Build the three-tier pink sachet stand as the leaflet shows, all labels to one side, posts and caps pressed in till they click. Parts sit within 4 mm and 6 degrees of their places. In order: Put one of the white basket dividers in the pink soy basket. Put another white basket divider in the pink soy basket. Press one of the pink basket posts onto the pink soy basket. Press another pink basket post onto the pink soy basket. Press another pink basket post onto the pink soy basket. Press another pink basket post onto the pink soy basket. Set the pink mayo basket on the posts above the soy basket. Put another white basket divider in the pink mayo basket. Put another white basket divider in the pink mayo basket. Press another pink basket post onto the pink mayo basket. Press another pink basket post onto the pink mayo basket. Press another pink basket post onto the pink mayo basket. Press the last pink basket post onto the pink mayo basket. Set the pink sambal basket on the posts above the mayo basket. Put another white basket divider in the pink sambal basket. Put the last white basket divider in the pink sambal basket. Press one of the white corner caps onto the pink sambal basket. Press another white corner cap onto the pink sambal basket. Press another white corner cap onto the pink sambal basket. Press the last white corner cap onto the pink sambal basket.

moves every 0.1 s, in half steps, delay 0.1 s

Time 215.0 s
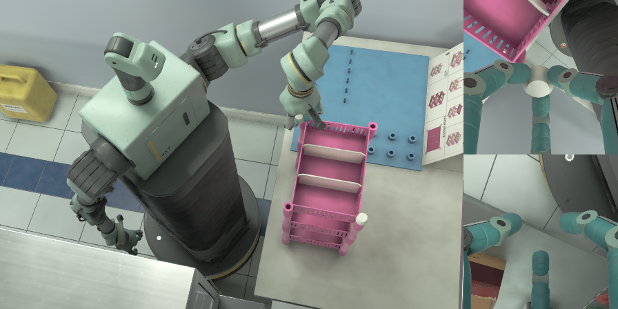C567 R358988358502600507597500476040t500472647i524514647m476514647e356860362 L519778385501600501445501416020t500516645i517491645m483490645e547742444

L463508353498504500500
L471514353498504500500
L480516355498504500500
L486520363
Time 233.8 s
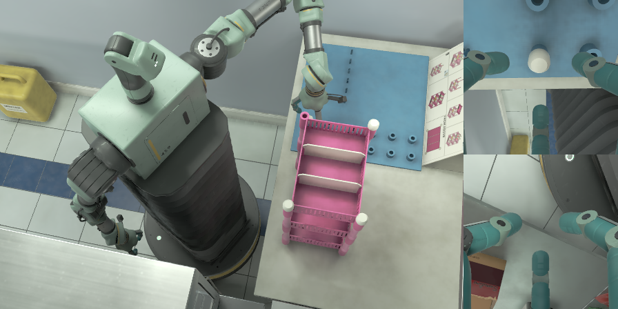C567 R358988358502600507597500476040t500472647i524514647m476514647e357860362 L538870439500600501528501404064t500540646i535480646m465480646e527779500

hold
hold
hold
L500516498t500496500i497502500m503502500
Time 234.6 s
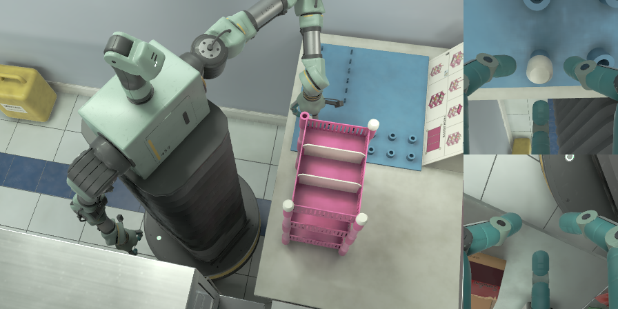C567 R358988358502600507597500476040t500472647i524514647m476514647e357860362 L537878439500600500527500404043t500529646i526485646m474485646e530782497

L498512500t500488500i490506500m510506500
L498504499t500495500i491505500m509505500
Lt500498500i498501500m502501500
Lt500488495i485508492m515508492
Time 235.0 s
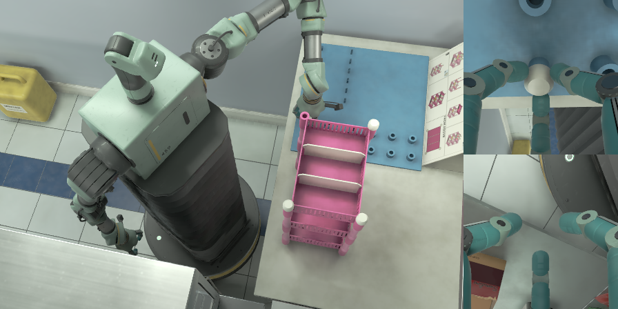C567 R358988358502600507597500476040t500472647i524514647m476514647e357860362 L537881439500600500527500404024t500518647i518490647m482490647e530782496

Lt500477487i472516480m528516480
Lt500473482i466519473m533519473
L498494500t500475484i468518475m532518475
L496472501t500475484i467519475m533518475
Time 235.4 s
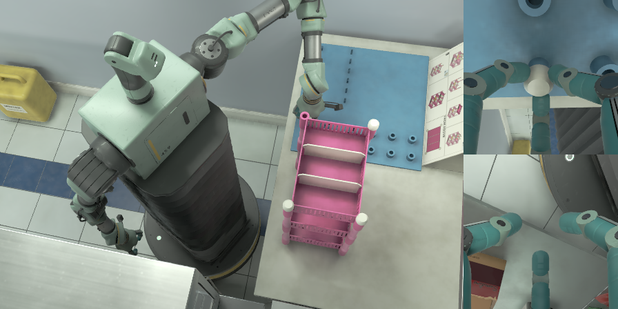C567 R358988358502600507597500476040t500472647i524514647m476514647e357860362 L537881439500600500527500404020t500516645i517490646m483491646e531782496

L498444499t500473483i465520472m535520472
L504406493t500473482i464520471m535520471
L511378487
L521358476500498500500
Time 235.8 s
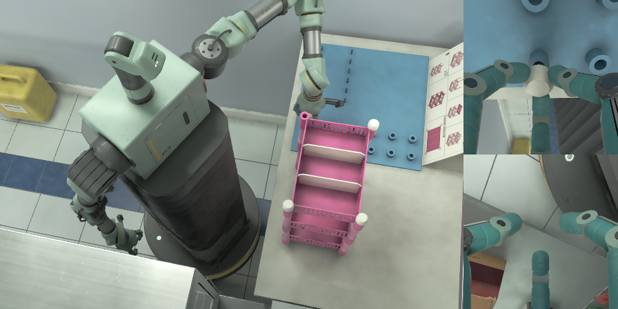C567 R358988358502600507597500476040t500472647i524514647m476514647e357860362 L538873439500600500527500404020t500516645i517490646m483491646e528780499

L529352466i465521470m536520470
L536350456500498502500t500473482i464521470
L539352449500498502500
L539352443i464521469e544478454
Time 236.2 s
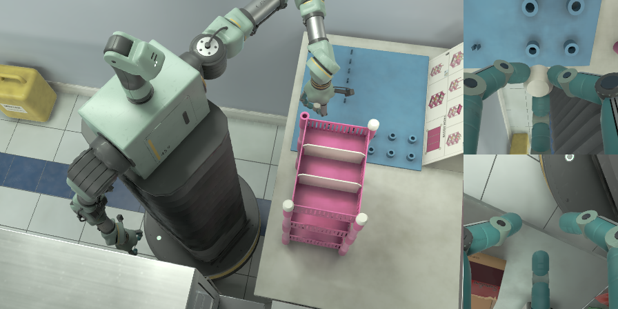C567 R358988358502600507597500476040t500472647i524514647m476514647e357860362 L543846433500600500528500404020t500515645i517490646m483490646e528776499

Re500500500 L536352439500496500500e549466442
L531350436
L523350434502496500500
L507348428502496500500
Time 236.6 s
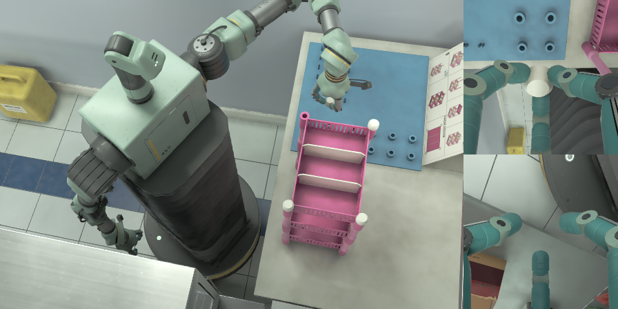C567 R358988358502600507597500476040t500472647i524514647m476514647e357860362 L550821423500600500530500405020t500515645i517490646m483490646e537770489

L489356424502494500500
L464368421500494500500m537520469
L435382422500494500500
L406406431500494500500
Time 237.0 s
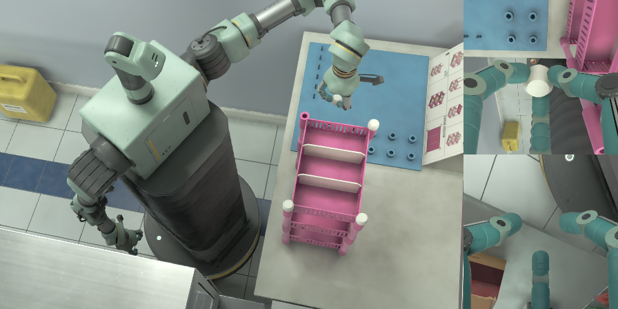C567 R358988358502600507597500476040t500472647i524514647m476514647e357860362 L549799411500600500533500405020t500515645i517490646m483490646e542761477

L388428441
L395454460500496500500
L415470474
L450486488500498502500
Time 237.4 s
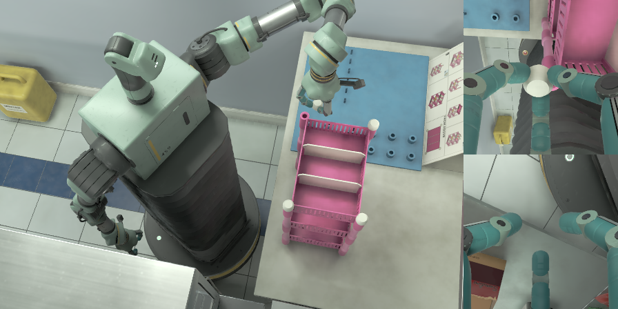C567 R358988358502600507597500476040t500472647i524514647m476514647e357860362 L532785400501600500535500406020t500515645i517490646m483490646e546751463

L476494496
hold
hold
hold
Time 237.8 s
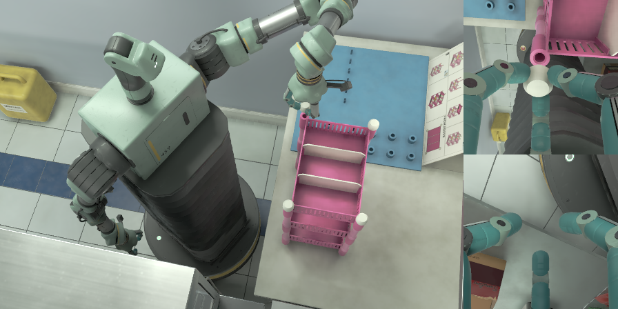C567 R358988358502600507597500476040t500472647i524514647m476514647e357860362 L526784398500600500536500407020t500515645i517490646m483490646e547750460

hold
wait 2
L494498501
hold
hold
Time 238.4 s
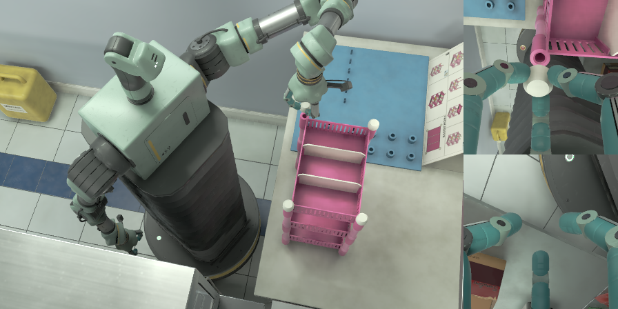C567 R358988358502600507597500476040t500472647i524514647m476514647e357860362 L526784399500600500536500407020t500515645i517490646m483490646e547750460

hold
hold
L498502499
L500506498
L500510498502498500500
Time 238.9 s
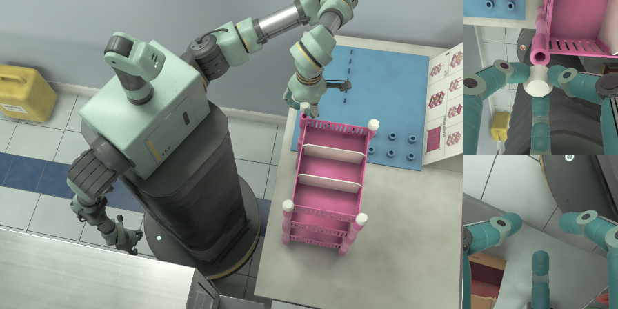C567 R358988358502600507597500476040t500472647i524514647m476514647e357860362 L526784398500600500536500407020t500515645i517490646m483490646e547751460

L500510498
L498512499
L498512499502500501500
L498512499t500473483i463520469m537519469
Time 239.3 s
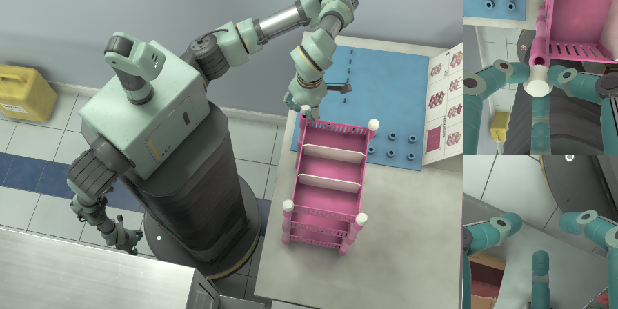C567 R358988358502600507597500476040t500472647i524514647m476514647e357860362 L526786398500600501537501407020t500515645i517490646m483490646e548752459

L498512500
L498510500
L498510500
L496510501
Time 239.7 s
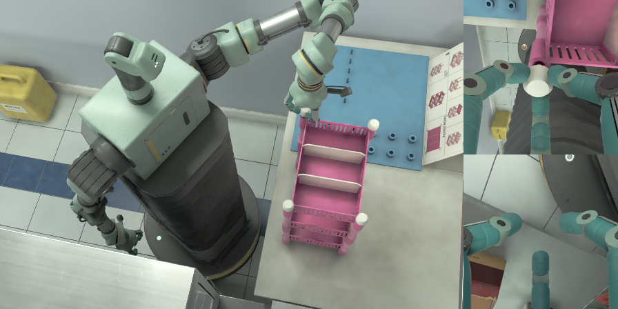C567 R358988358502600507597500476040t500472647i524514647m476514647e357860362 L527789398499600502537503407020t500515645i517490646m483490646e548753459

L496512501
L496512501
L498512500
L498512500
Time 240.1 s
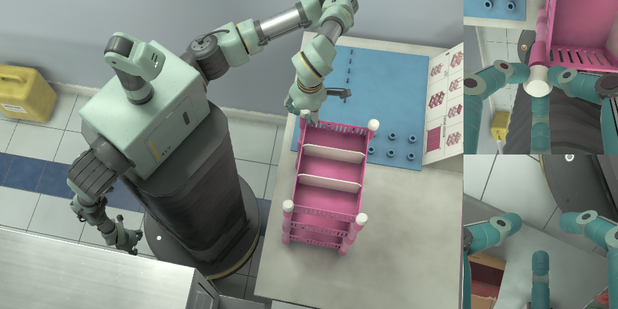C567 R358988358502600507597500476040t500472647i524514647m476514647e357860362 L526792398499600502537502407020t500515645i517490646m483490646e548755459

L496512501
L496512499
L496510499
L498514500
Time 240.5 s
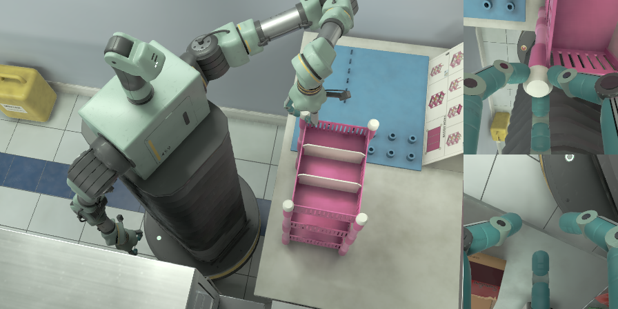C567 R358988358502600507597500476040t500472647i524514647m476514647e357860362 L526793398499600502537502407020t500515645i517490646m483490646e549756460

L498518500
L498498500500500500500
Lt500472481i464521470m536521470
hold
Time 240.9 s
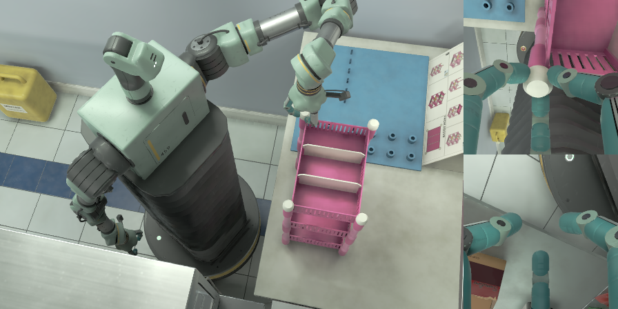C567 R358988358502600507597500476040t500472647i524514647m476514647e357860362 L526794398499600502537502407020t500515645i517490646m483490645e549756460

hold
hold
hold
L496498501t500474483i466520473m534519473
Lt500488494i483510491m517510491
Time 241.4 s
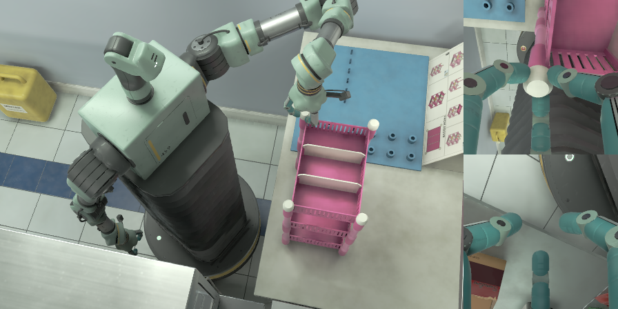C567 R358988358502600507597500476040t500472647i524514647m476514647e357860362 L526793398499600502537502407020t500516645i517490646m483490646e549756460

L496496501t500501500i500500501m500500501
L498494500t500501500i501499500m499499500
L498478500t500502500i502499500m498499500
L499460502t500503499i502498499m498498499
L504454516t500511500i508495499m492495499
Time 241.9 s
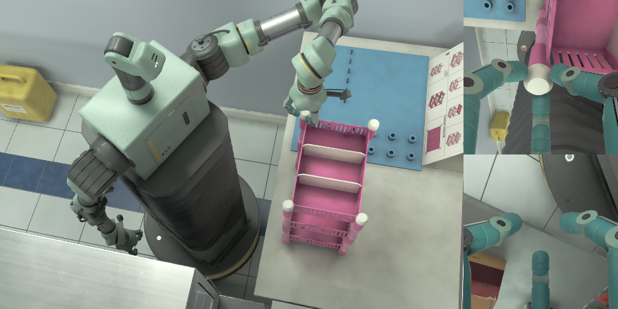C567 R358988358502600507597500476040t500472647i524514647m476514647e357860362 L527791398499600502537502407027t500519645i519489646m480489646e548754460

L515462535t500518501i513492500m487492500
L532484568
L549504597
L559526619t500503500
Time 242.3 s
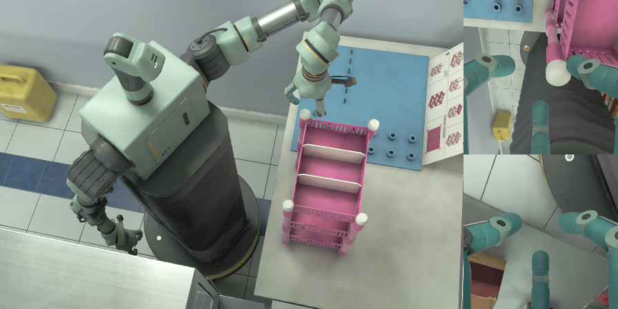C567 R358988358502600507597500476040t500472647i524514647m476514647e357860362 L530787405499600502537502407056t500536646i531482646m469482646e546753466

L563544627498500499500
L562556623
L555562612
L543556588
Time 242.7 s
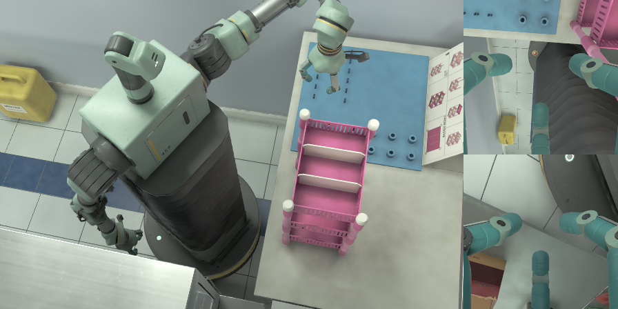C567 R358988359502600507597500476040t500472647i524514647m476514647e357860362 L542795427499600500537500407059t500538646i532481646m467481646e536762488

L530546563
L517526535
hold
hold
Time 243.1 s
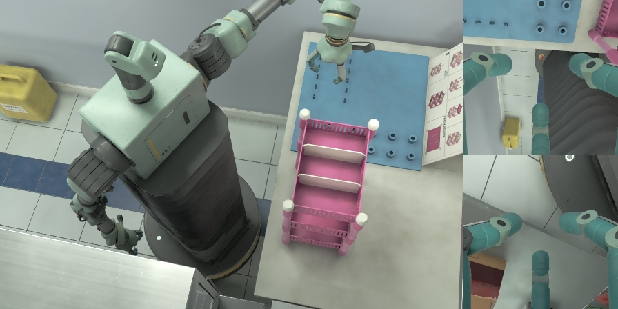C567 R358988358502600507597500476040t500472647i524514647m476514647e357860362 L548802438500600500537501407059t500538646i532481646m467481646e528771499

hold
hold
L496498501
hold
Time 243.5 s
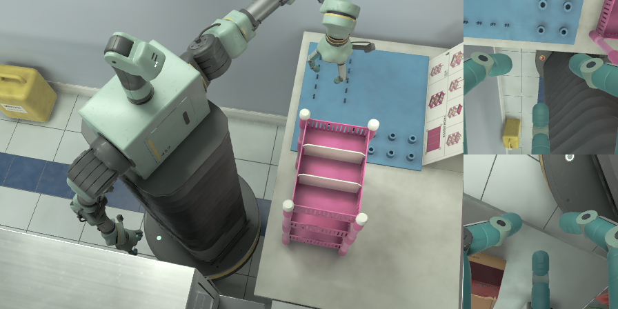C567 R358988358502600507597500476040t500472647i524514647m476514647e357860362 L548802438500600501537501407059t500538646i532481646m467481646e528771499

hold
hold
hold
hold
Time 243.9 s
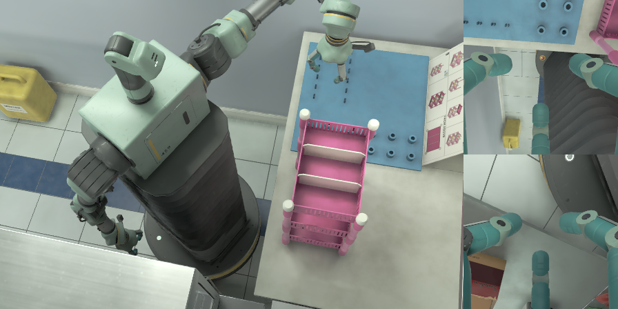C567 R358988358502600507597500476040t500472647i524514647m476514647e357860362 L548803438500600501537501407059t500538646i532481646m467481646e528771499

done
